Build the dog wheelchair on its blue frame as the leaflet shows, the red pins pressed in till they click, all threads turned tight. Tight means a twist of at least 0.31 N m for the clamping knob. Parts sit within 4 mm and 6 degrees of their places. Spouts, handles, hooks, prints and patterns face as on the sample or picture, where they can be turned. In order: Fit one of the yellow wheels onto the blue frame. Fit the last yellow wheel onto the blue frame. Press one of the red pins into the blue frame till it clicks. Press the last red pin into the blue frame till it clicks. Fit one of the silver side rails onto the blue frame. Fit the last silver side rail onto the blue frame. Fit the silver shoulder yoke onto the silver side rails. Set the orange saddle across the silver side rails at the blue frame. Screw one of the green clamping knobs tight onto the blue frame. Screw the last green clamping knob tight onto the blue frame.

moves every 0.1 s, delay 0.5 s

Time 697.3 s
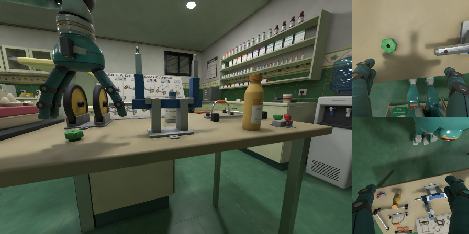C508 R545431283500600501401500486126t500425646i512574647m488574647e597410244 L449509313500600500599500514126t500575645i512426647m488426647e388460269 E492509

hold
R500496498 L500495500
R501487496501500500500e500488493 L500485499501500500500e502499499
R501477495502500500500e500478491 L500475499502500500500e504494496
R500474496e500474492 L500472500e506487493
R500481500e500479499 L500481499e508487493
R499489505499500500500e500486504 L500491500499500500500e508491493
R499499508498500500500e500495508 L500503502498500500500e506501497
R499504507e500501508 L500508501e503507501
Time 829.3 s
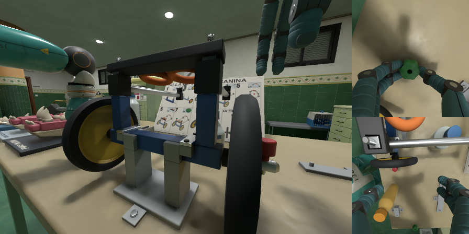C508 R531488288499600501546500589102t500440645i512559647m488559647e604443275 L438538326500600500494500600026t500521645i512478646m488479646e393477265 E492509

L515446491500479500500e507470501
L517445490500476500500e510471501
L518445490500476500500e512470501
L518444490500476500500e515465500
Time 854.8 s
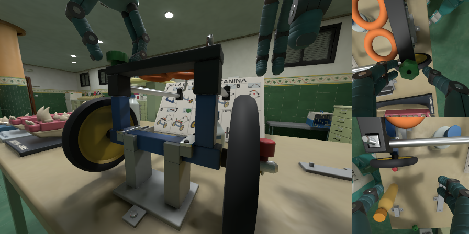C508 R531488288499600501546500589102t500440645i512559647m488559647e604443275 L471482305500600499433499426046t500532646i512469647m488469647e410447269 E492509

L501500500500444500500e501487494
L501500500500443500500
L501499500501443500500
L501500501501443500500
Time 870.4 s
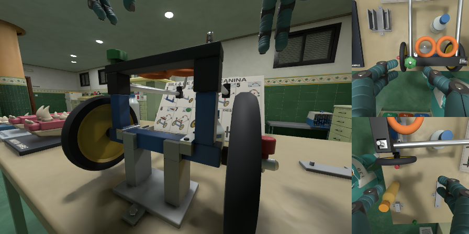C508 R531479288499600501546500589102t500440645i512559647m488559647e603439274 L473462305505598517586505448046t500532646i512469647m488469646e409429258 E492509

R500500500 L500500500
hold
B499501496
B498504486
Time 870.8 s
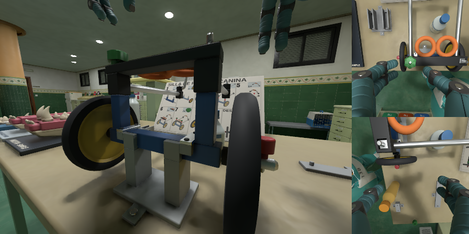C508 R531479288499600501546500589102t500440645i512559647m488559647e603439274 L473463305505598517586505448046t500532646i512469647m488469646e409429258 E492509

B496509471
B494513456
B493517444
B492519435
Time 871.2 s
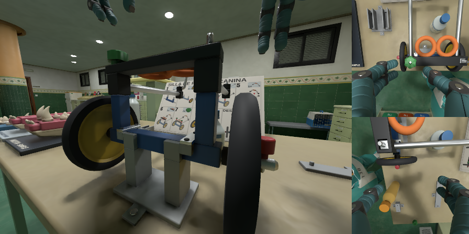C508 R531479288499600501546500589102t500440645i512559647m488559647e603439274 L473463305505598517586505448046t500532646i512469647m488469646e409429258 E492509

B491521430
B491521428
B491521430
B492519435
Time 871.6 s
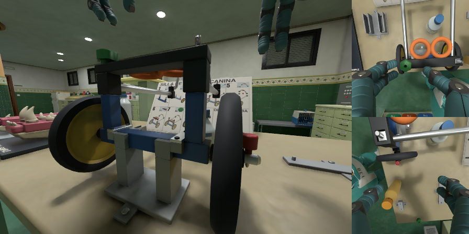C508 R531479288499600501546500589102t500440645i512559647m488559647e603439274 L473463305505598517585505448046t500532646i512469647m488469646e409429258 E492509

B493516444
B494512456
B496509470
B498504485
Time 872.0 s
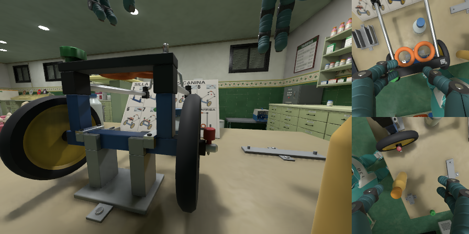C508 R531479288499600501546500589102t500440645i512559647m488559647e603439274 L473463305505598517585505448046t500532646i512469647m488469646e409429258 E492509

hold
hold
hold
hold
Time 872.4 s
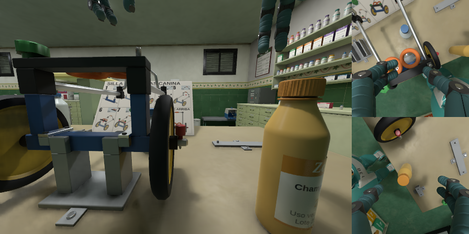C508 R531479288499600501546500589102t500440645i512559647m488559647e603439275 L473463305505598517586505448046t500532646i512469647m488469646e409429259 E492509

hold
E504499
E524492
E555482
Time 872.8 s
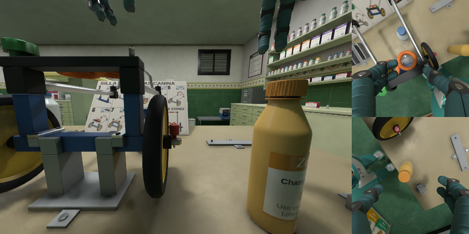C508 R531479288499600501546500589102t500440645i512559647m488559647e603439274 L473463305505598517586505448046t500532646i512469647m488469646e409429258 E492509

E584473
E597469
E588472
E559481
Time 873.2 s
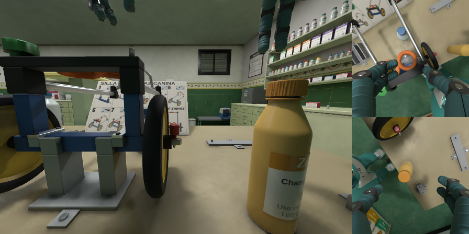C508 R531479288499600501546500589102t500440645i512559647m488559647e603439274 L473463305505598517585505448046t500532646i512469647m488469646e409429259 E492508

hold
hold
hold
hold
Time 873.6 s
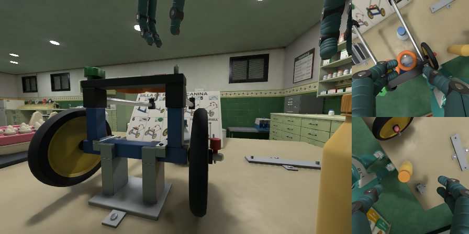C503 R548481277499600501570500572102t500440645i512559647m488559647e613441243 L497465309510598515567505426046t500532646i512469647m488469646e422431283 E509503

hold
hold
R506504499500502500500t500503500i500497500m500497500 L496502504
R515508497500504500500t500512500i500489500m500488500 L491505510
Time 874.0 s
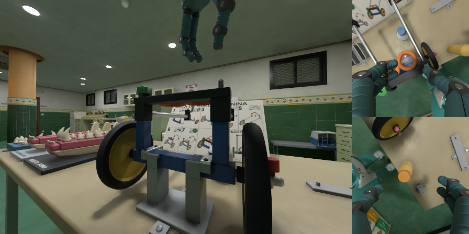C499 R557483266500600501583500556102t500440645i512559647m488559647e614443220 L514467308512598513551505414046t500532646i512469647m488469646e435433298 E520499

R528515494500508500500i500489500m500488500 L484509519
R539521492500512500500t500509500i500489500m500488500 L477512527
R548526491499514501500t500505500i500489500m500489500 L471516534
R552527490499515501500t500504500i500495500m500495500 L468517537
R553529490499516500500t500505500i500495500m500495500 L471515534
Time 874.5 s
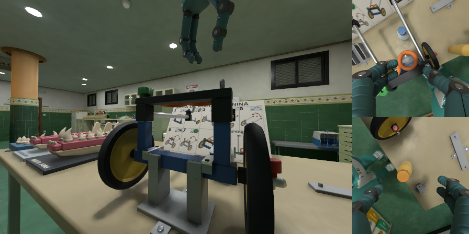C499 R558484266500600501583500555101t500440645i512559647m488559647e615443219 L514467309512598513550505414046t500532646i512469647m488469646e435433298 E521499

R552531490500516500500t500503501i500499500m500499500 L476512528
R551532490500515500500t500503500i500493499m500493499 L483509520
R550534490499516500500t500503500i500497500m500498500 L490506512
R549536490499516499500t500508500i500495500m500495500 L495502505
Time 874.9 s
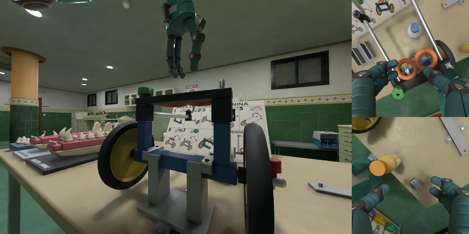C499 R577494262499600501592501539074t500452645i512544647m488543647e621449206 L503473322513598512550504414046t500532646i512469647m488469646e427438301 E521499

R548537491499516499500t500518498i500488499m500489499
R547537491500515500500t500501500i500501500m500502500 L500500500
R546537491500515500500m500504500
R542534492500514499500
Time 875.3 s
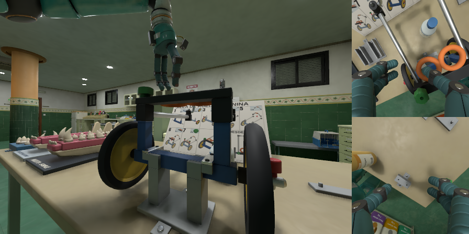C499 R599507258498600500599502516066t500456646i512540646m488539646e625455189 L494478332513598512550504414046t500532646i512469647m488469646e419443302 E521499

R536529494500512499500
R526521495500509499500
R515512497500505500500
R507505499500502500500
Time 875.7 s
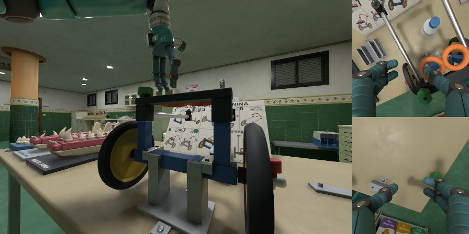C499 R620523254498600499600502493051t500466645i512534646m488534646e625458181 L493478333513598513550504414046t500532646i512469647m488469646e418444302 E521499

hold
hold
hold
hold
